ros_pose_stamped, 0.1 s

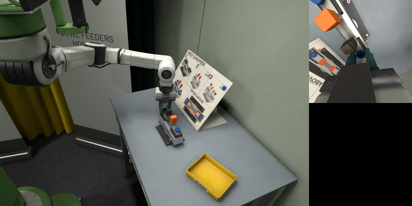R 760 244 106, 0 0 -100, -99 11 0, 32. Base. Camera 613 -541 760, 9 79 -61, 99 -11 1
pose: {position: {x: 0.7603, y: 0.2445, z: 0.1062}, orientation: {x: -0.668, y: 0.744, z: 0.001, w: 0.000}}
gripper: {position: 0.0316}
base: {forward: 0.0000, left: 0.0000, turn_left: 0.000}

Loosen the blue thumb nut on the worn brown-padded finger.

pose: {position: {x: 0.7605, y: 0.2446, z: 0.1058}, orientation: {x: -0.449, y: 0.894, z: 0.001, w: 0.000}}
